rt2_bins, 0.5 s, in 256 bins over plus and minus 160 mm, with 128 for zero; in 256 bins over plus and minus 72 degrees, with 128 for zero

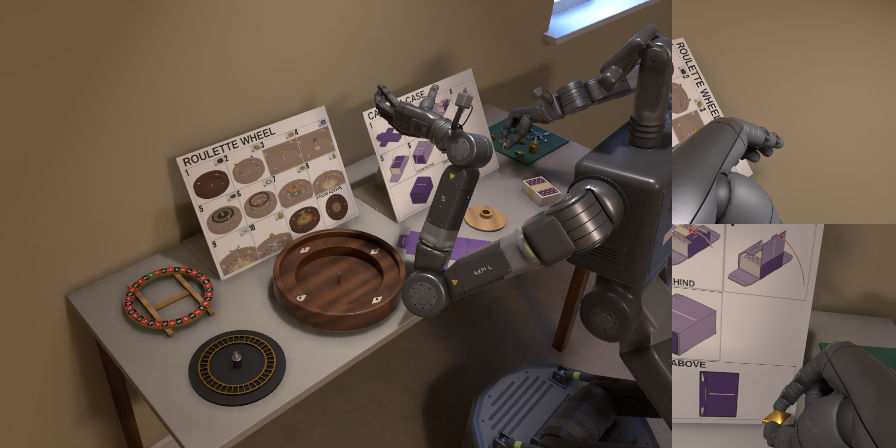R 450 -235 898, 20 39 -90, 90 -44 1, 3, tips 16 34 124, 16 58 125, 7 45 63, -10 43 56, -22 42 51. L 486 197 1194, 69 -71 14, -72 -70 3, 96, tips 15 12 123, 21 -106 124, 4 -106 125, -13 -107 122, -28 -104 102. Base. Camera -305 1267 1824, 55 -58 -60, -73 -69 1

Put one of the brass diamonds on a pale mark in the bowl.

0 135 192 142 128 128 124 255 128 127 129 128 128 128 128 128 128 128 128 128 128 128 128 129 129 127 128 128 128 0 128 128 128 128 128 128 128 128 128 128 128 128 128 128 128 128 128 128
